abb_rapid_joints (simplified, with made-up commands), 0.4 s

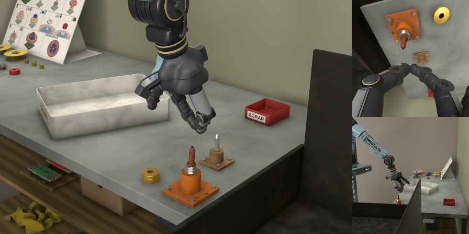R joints 43 45 40 103 -41 26 -76, 798 -135 157, 33 8 -94, -9 99 5, 0, tips 0 -12 176, 30 122 159, 0 7 178, -30 124 158. Torso joints 593. Camera 278 -994 603, 44 80 -40, 87 -49 -1
MoveAbsJ [42.5,45.1,39.6,103.1,-41.1,26.2,-76.0], v10, fine, tool0;
g_MoveTo 0.0;
Set_thumb [0.0,-12.2,176.0];
Set_index [30.3,121.5,159.4];
Set_middle [0.0,7.4,178.4];
Set_ring [-30.3,123.5,158.1];
Set_torso [593.0];

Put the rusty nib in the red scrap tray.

MoveAbsJ [43.7,44.6,39.7,104.5,-41.1,25.3,-76.5], v40, fine, tool0;
g_MoveTo 23.5;
Set_thumb [0.0,-24.7,175.9];
Set_index [30.3,123.9,157.7];
Set_middle [0.0,22.8,178.3];
Set_ring [-30.3,124.5,157.1];
